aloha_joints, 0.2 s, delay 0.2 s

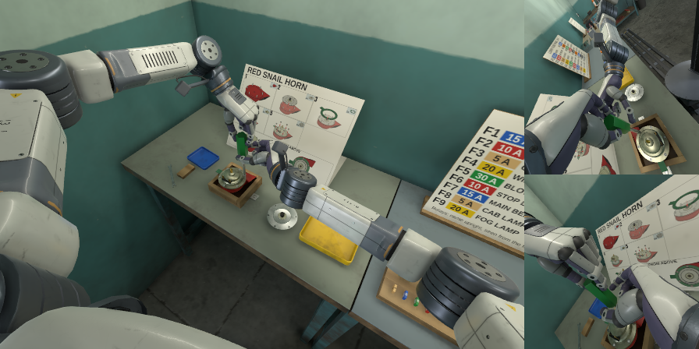R joints 57 -2 -84 70 -7 -22 146, 577 290 164, 0 95 -31, 100 0 0, 23, tips 15 20 124, 15 73 125, 6 44 74, -10 40 66, -21 40 59. L joints 96 52 -106 72 134 -74 -84, 577 296 207, -1 0 -100, 7 100 0, 11, tips 15 -28 125, 15 -64 125, 7 -45 63, -10 -42 56, -22 -42 51. Torso joints 774. Base. Head 24 48. Camera 122 33 644, 61 27 -74, 41 -91 0
[1.672, 0.904, -1.845, 1.250, 2.341, -1.290, -1.459, 0.11, 0.015, -0.028, 0.125, 0.015, -0.064, 0.125, 0.007, -0.045, 0.063, -0.010, -0.042, 0.056, -0.022, -0.042, 0.051, 0.993, -0.028, -1.469, 1.223, -0.124, -0.377, 2.550, 0.24, 0.015, 0.020, 0.124, 0.015, 0.073, 0.125, 0.006, 0.044, 0.074, -0.010, 0.040, 0.066, -0.021, 0.040, 0.059, 0.774, 0.000, 0.000, 0.000, 0.420, 0.838]

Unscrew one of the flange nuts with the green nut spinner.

[1.832, 1.089, -2.034, 1.635, 2.003, -0.752, -0.549, 0.00, 0.016, -0.042, 0.120, 0.017, -0.051, 0.121, 0.007, -0.045, 0.063, -0.010, -0.041, 0.056, -0.022, -0.042, 0.052, 0.984, -0.030, -1.465, 1.213, -0.134, -0.369, 2.551, 0.24, 0.015, 0.020, 0.124, 0.015, 0.073, 0.125, 0.006, 0.044, 0.075, -0.010, 0.041, 0.065, -0.021, 0.040, 0.059, 0.778, 0.000, 0.000, 0.000, 0.418, 0.837]
